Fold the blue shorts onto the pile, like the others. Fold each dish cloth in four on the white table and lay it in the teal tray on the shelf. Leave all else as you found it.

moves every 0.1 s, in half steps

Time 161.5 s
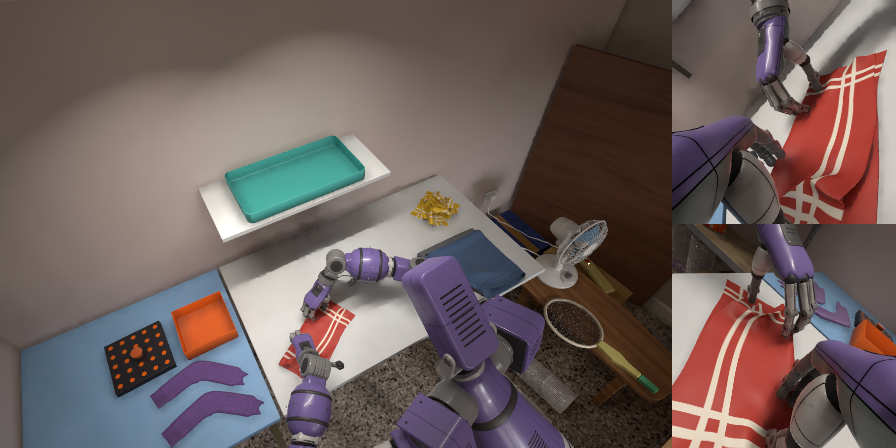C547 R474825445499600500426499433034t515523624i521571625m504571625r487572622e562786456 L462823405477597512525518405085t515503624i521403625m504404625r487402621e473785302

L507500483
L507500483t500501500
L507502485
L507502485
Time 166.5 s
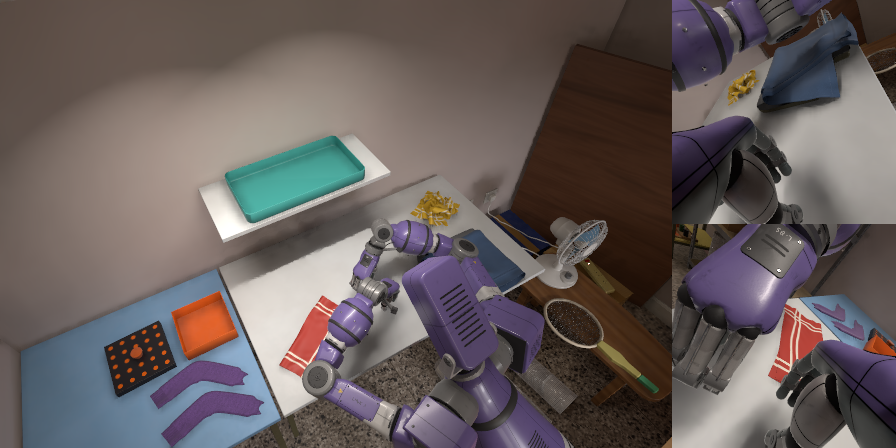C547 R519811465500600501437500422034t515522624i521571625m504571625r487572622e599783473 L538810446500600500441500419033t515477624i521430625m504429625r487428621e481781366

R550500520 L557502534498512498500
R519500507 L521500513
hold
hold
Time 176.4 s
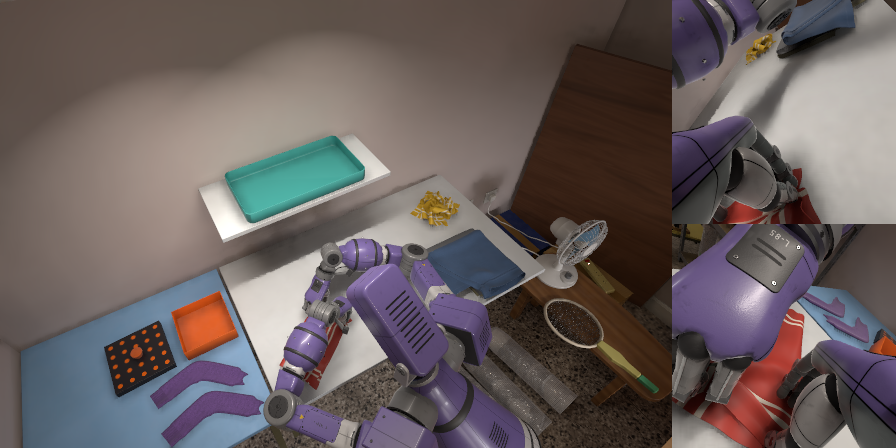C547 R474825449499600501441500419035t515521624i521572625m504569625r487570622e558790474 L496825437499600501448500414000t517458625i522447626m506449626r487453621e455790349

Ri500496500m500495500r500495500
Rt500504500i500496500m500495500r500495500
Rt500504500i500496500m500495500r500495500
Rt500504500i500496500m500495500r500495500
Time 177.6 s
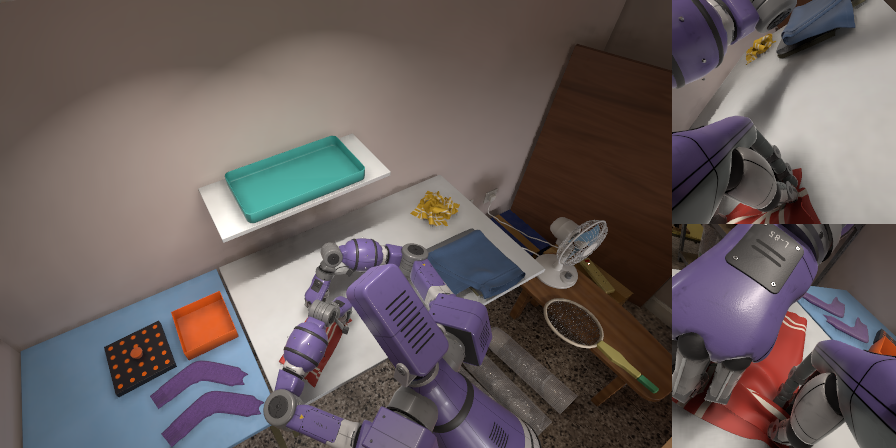C547 R474825449499600501441500419009t515531625i521557626m504552626r487549622e558790474 L496825437499600501448500414000t517458625i522447626m506449626r487453621e455790349

Ri500494500m500494500
Rt500503499i500494500
R498506500i499492499
Ri499491498
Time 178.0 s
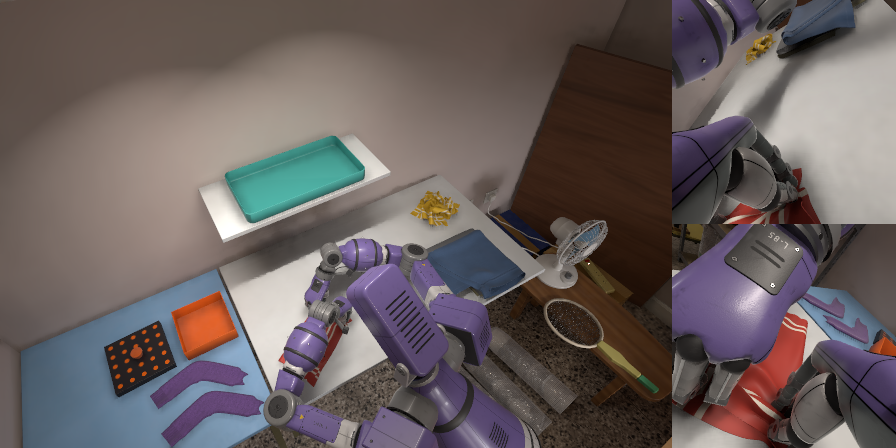C547 R474825449499600501441500419007t514529625i521553627m503549627r487547622e558790474 L496825437499600501448500414000t517458625i522447626m506449626r487453621e455790349

Rt502522494i499489496m501494497
Rt504536486i498482491m502490494
Rt507547478i497477488m502487492
hold
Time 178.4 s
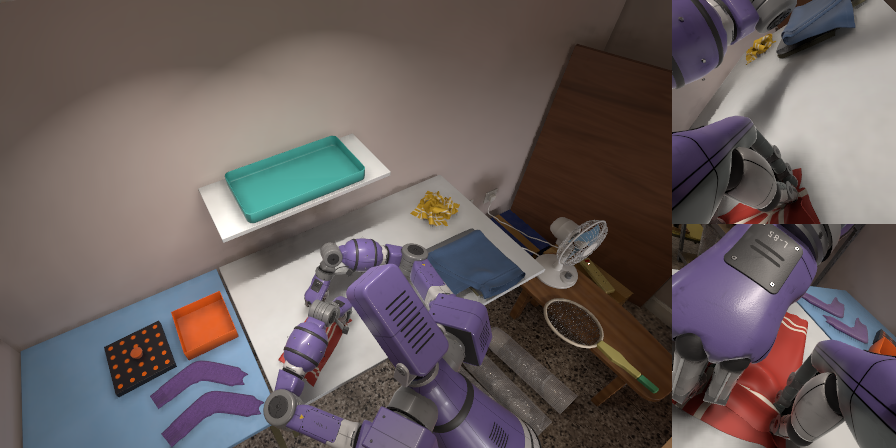C547 R474825449499600501441500419000t514536625i521549625m506550627r487547622e558790474 L496825437499600501448500414000t517458625i522447626m506449626r487453621e455790349

R500506500
R498506500
R498506498
hold
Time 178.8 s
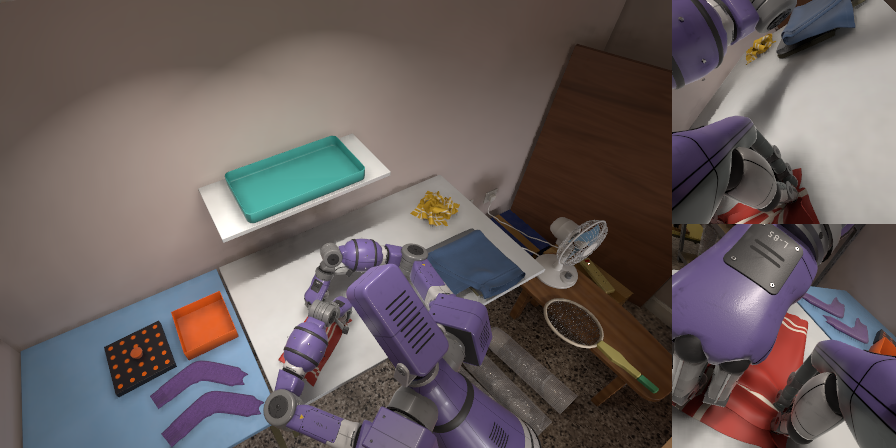C547 R474825449499600501441500419000t514536625i521550625m503550627r487547622e558790474 L496825437499600501448500414000t517458625i522447626m506449626r487453621e455790349

hold
R498506498
hold
R498506498
R498506498
hold
R496506496
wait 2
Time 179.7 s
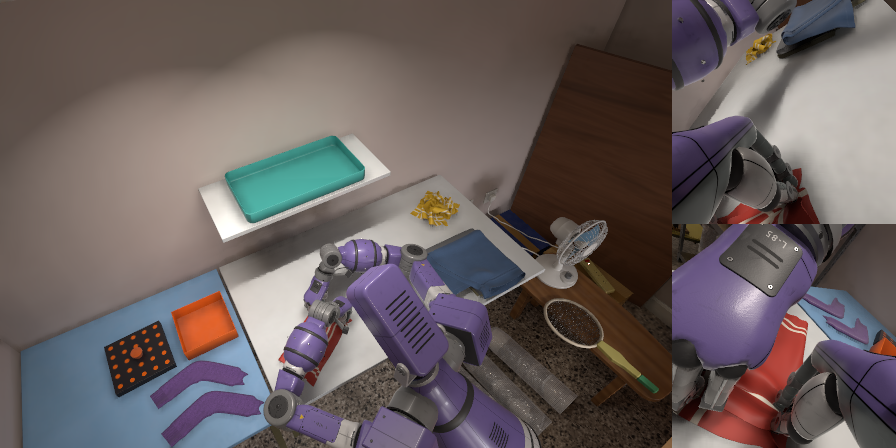C547 R474825448499600501441500419000t514537625i521550625m503550627r487547622e557790474 L496825437499600501448500414000t517458625i522447626m506449626r487453621e455790349

R498506498
hold
R498506498
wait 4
R496488496 L498490496
R493470492 L495470490
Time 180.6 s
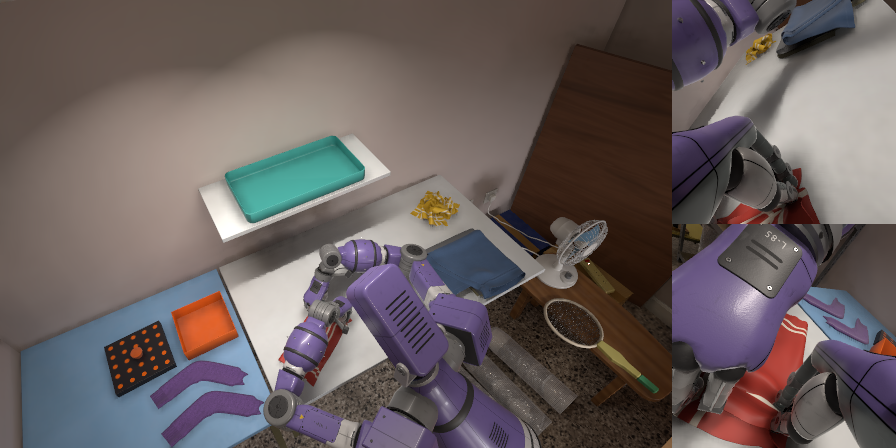C547 R473824447499600501441500419000t514537625i521550625m503550627r487547622e557790474 L496824436499600501448500414000t517458625i522447626m506449626r487453621e454790349

R491458489 L493458486
R491456487 L491456483e489470489
R491460483 L489458481
R489462481 L486462479
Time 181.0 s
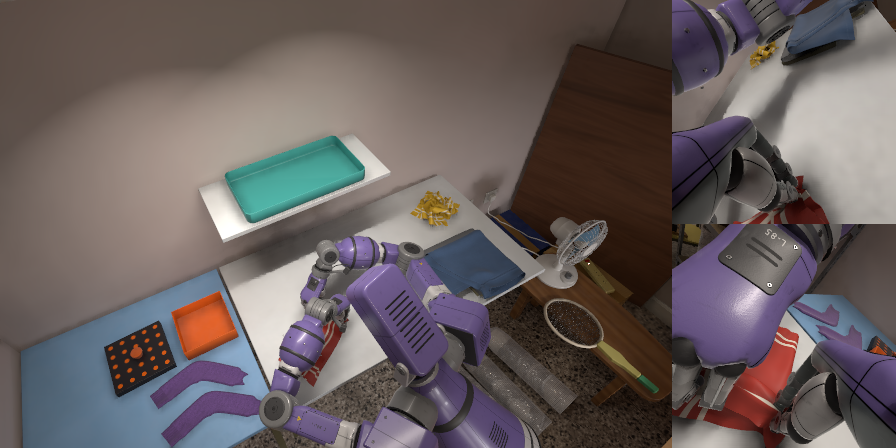C547 R471815444499600500441500419000t514537625i521550625m503550627r487547622e554786474 L494815433499600501448500414000t517458625i522447626m506449626r487453621e452784347

R486464477 L486464475500502500500
R482466475 L484466471
R482470473 L482472467
R482474471 L479476465498502500500
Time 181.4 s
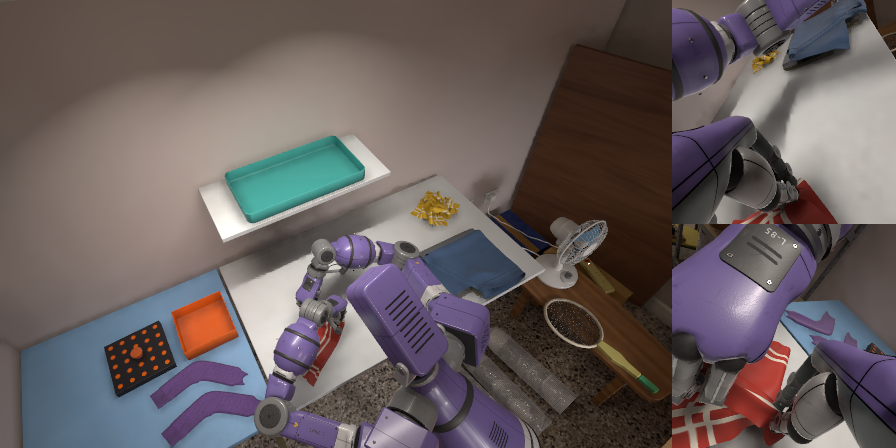C547 R469809440499600500441500419000t514537625i521550625m503550627r487547622e548784473 L491809428499600501448500415000t517458625i522447626m506449626r487453621e450781342

R480480467e473484492 L479480463
R480486467 L477486464
R480490467 L477490462
R480494467 L479494461500502498500
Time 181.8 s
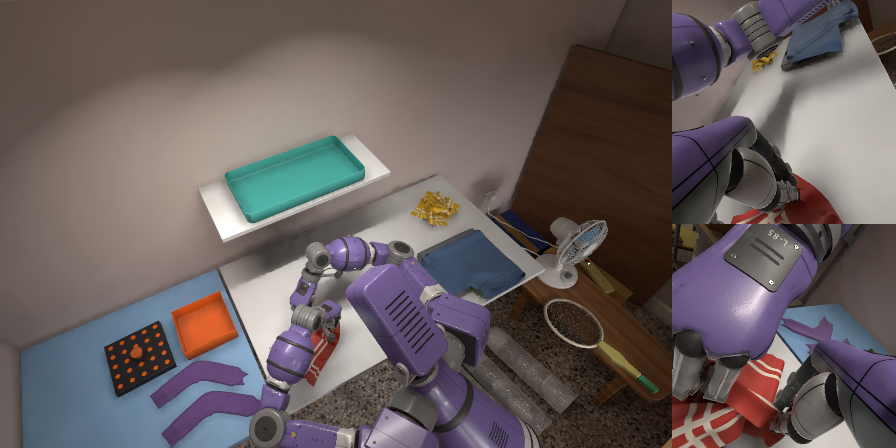C547 R464805433499600500441500419000t514537625i521550625m503550627r487547622e543781471 L486805419499600501447500415000t517458625i522447626m506449626r487453621e448780334

R484498479 L486498475
R493500492 L495500492
hold
hold
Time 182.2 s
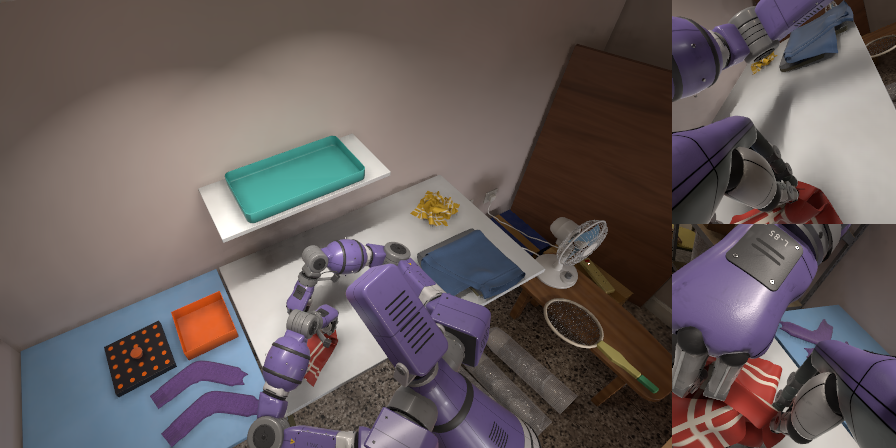C547 R462805430499600500441500419000t514537625i521550625m503550627r487547622e541781469 L484804416500600501446500416000t517458625i522447626m506449626r487453621e448781331

hold
hold
hold
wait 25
R491502489 L491504485
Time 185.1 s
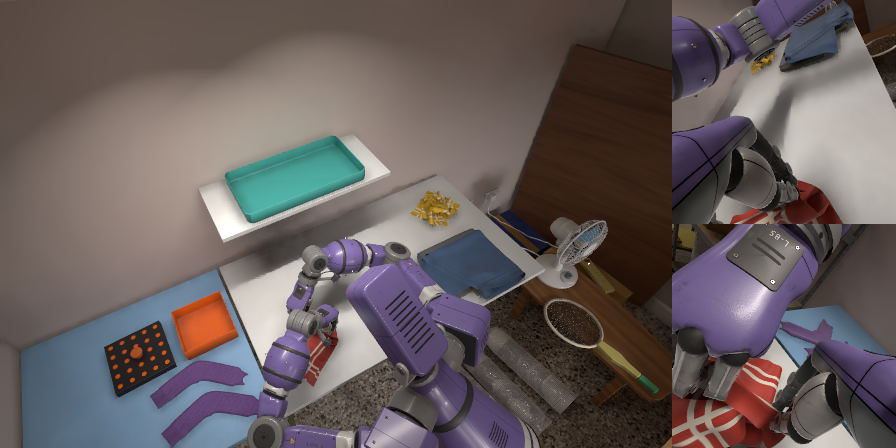C547 R462805430499600500441500419000t514537625i521550625m503550627r487547622e541781470 L484804416499600501446500416000t517458625i522446626m506449626r487453621e448781331

R484506475 L484506469
R480508469 L479508463500502500500
R482512469 L481512465e497502460
R482516473 L482516469
